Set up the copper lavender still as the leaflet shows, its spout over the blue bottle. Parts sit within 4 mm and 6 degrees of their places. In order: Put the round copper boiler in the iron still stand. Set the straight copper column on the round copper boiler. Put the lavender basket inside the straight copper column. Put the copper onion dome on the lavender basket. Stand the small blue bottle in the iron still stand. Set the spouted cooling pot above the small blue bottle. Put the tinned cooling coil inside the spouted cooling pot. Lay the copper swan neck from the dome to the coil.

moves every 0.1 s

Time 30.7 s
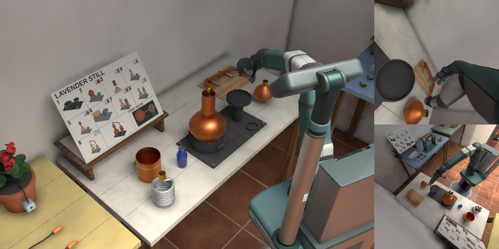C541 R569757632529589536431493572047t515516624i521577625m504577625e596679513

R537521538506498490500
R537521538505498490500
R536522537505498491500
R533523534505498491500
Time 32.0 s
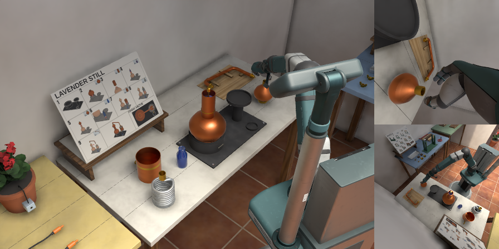C541 R591773654544578545428500570046t515516624i521577625m504577625e599690534

R505516505500501500500t500503500i500497500m500497500
R506521507t500509498i500494499m500496499
R506520507500501500500t500499500i500501500m500501500
R505519505i500500501m500500501
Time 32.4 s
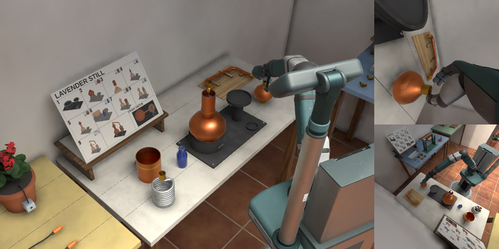C541 R593781656544578544429500571035t515523623i521573625m504574625e599694538

R504516504500501500500i500501501m500500501
R502509503
hold
hold
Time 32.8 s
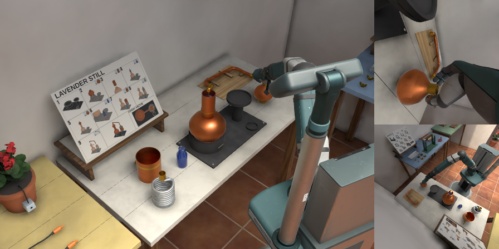C541 R594785658545578544430500571039t515520624i521574626m504574626e600696541

hold
hold
R500500498t500504501i500494500m500494500
R500499497
Rt500505500i500494500m500494500
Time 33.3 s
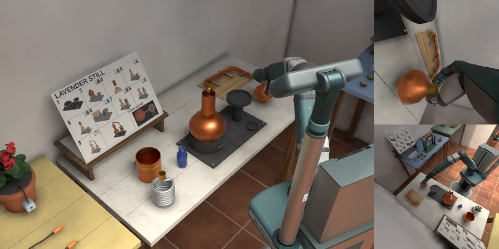C541 R594785657545578544430500571031t515523625i521569626m504569626e600696540

Rt500506500i500494500m500494500
R500501500t500506500i500494500m500494500
Rt500505500i500494500m500494500
Rt500502499i500498499m500499499
Rt501509497i499494498m500497498
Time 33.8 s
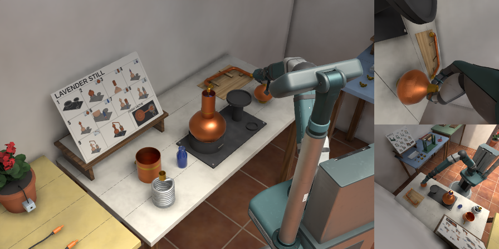C541 R594785657545578544430500571023t515527625i521564626m504564626e599696540

Rt501518494i499489496m500495497
Rt502522493i499486495m500493497
hold
hold
hold
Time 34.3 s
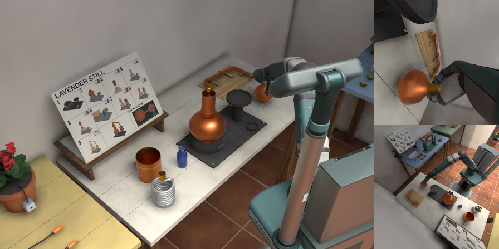C541 R594785657545578544430500571020t515529624i521564625m504564625e600696540

R500498500t501514496i500490497m500495498
R498488497
R495477494500499500500
R489466489500498500500t501517495i499489497
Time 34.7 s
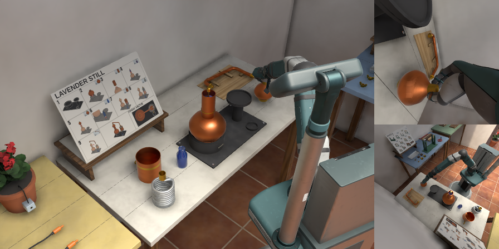C541 R593781656544578544429500571020t515528624i522563625m504563625e599694538

R485461485500497500500t501519494i499488496m501494498
R481457480500496500500t501521494i499486496m501493498
R479455476500496500500
R476454474500495500500
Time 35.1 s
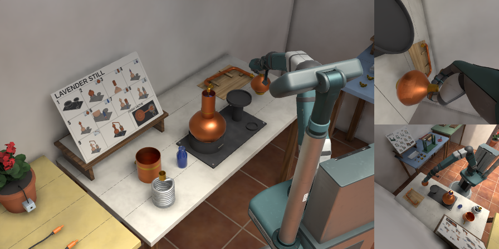C541 R585763648542578547426500567020t515529624i522563626m504564626e598685526

R475456473500495500500
R474457473500495500500
R473458472499494500500
R472459471499494500500
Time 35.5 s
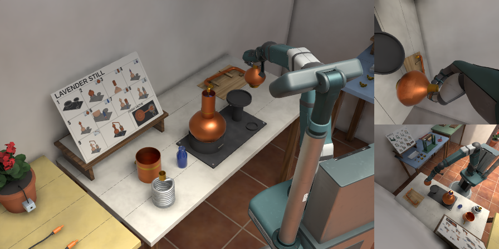C541 R574745637538578550421500561020t515529624i522563626m504564626e598678512

R471460470500494500500
R471461469500493500500
R469462468500493500500
R469464467499492500500t503520493
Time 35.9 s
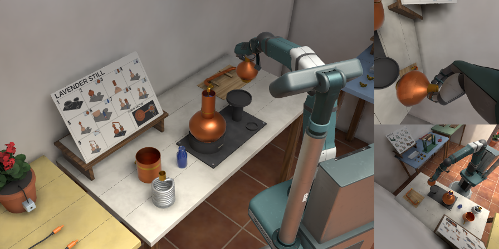C541 R562729624533577554415500553020t515529624i522563626m504564626e599675500

R468465467499492500500
R467466466500491500500
R466468464500491500500
R466470463500491500500
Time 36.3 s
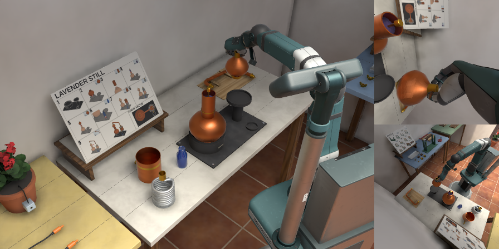C541 R549715610526577558409500542020t516529624i522563626m504564626e600673491

R465473462499490500500
R463476461499489500500
R462480460500489500500
R462485460500489501500
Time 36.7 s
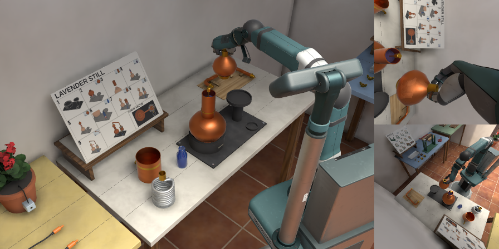C541 R534705594518577561404500527020t516529624i522563626m504564626e602673485

R464489461500489501500
R470497468499491500500
R478503476499493500500
R487504487
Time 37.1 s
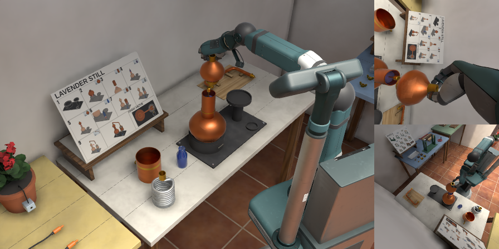C541 R522703582510578562401500515020t516529624i522563626m504564626e604673482

R494501494
hold
hold
R500507499500501502500
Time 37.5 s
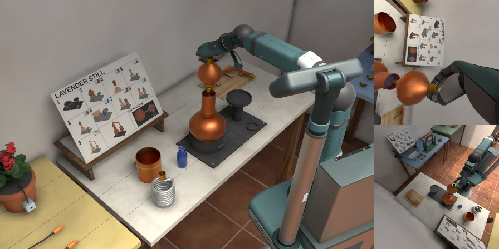C541 R520704580509578562401500514020t516529624i522563626m504564626e604673482

R500515499499502503500
R501521499
R500521499
R500518499
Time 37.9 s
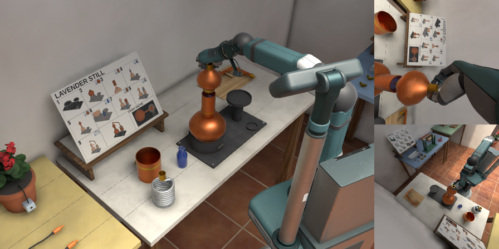C541 R520712580508579561401498516020t516529624i522563626m504564626e605673481

R500513500
R500510500
R501509500
R501509499
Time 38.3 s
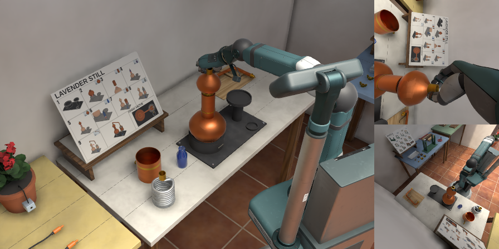C541 R520716580507579561401497516020t516529624i522563626m504563625e605673481

R500510501
R500505500
hold
hold
